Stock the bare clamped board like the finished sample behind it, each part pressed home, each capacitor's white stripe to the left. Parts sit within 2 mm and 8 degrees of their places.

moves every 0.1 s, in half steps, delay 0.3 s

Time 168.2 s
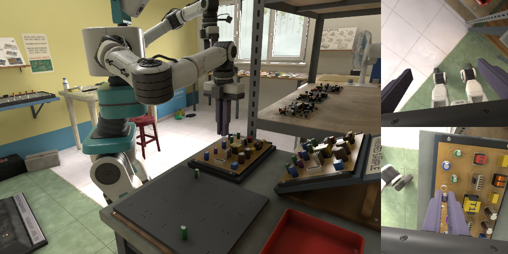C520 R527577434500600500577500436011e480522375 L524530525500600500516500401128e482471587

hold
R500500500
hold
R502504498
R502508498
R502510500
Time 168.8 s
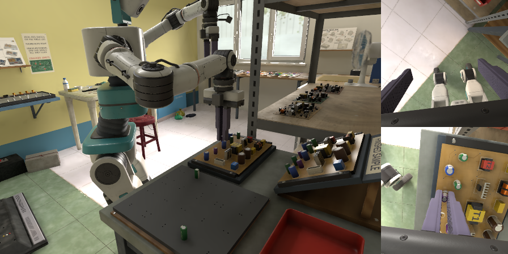C520 R527582434500600500578500437011e480524376 L524530525500600500516500401128e482471587

R500510500
R500516498
R500522498
R500520500
hold
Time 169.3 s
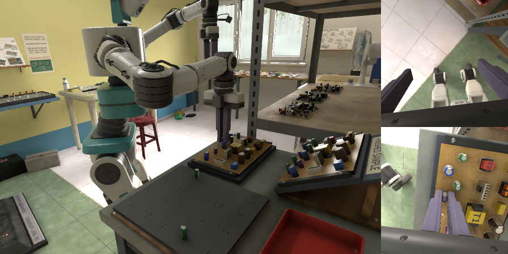C520 R527584434500600500578500437011e480524376 L523530525500600500516500401128e482471587

R500508500
R500502500
R500500500
hold
hold
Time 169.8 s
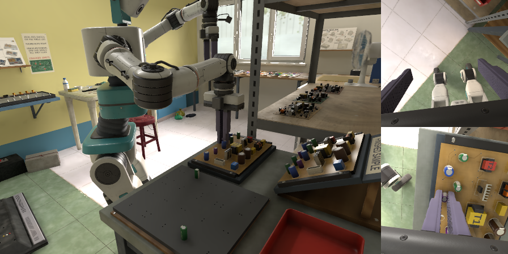C520 R527585434500600500578500437011e480524376 L524530525500600500516500401128e482471587

hold
R500500500500500500510
R500500500500500500508
hold
hold
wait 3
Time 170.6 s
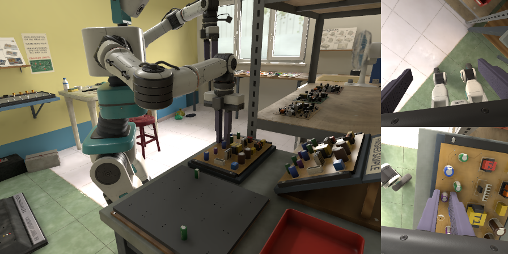C520 R527585434500600500578500437021e480524376 L524530525500600500516500401128e482471587

hold
R500478500
R500458498500502500504
R497448493500506500500
R491450484500514500500
R479468454500540500500
R464490424500568500500
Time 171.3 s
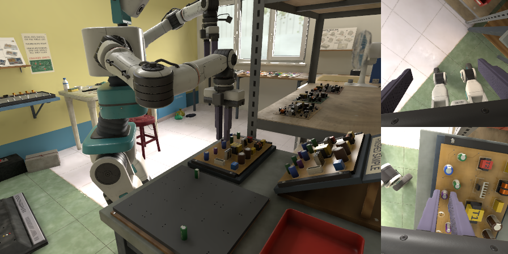C520 R527580434500600500578500437019e481523376 L524530525500600500516500401128e482471587

R450500403500588500500
R446500392500598500500
R445500389500602500500
R445500389500602500500
R448504392500598502500e400428500
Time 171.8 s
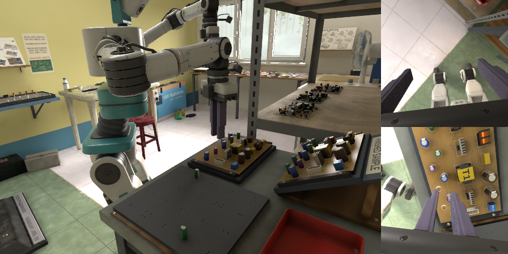C520 R519574418500600500539500408023e465513367 L524530524500600500516500401128e482471587

R454510404500588502500e421448507
R466522433500560500500e451470508
R482528461498532500500
R493520484498514502500
R497508495
